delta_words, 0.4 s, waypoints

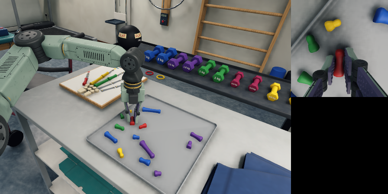R -29 487 579, 0 100 0, 99 0 13, 15. Base. Camera 511, 3 55 83, 100 -5 0

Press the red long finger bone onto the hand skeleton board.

R up 17 tipaway 0 close 15 B500500500
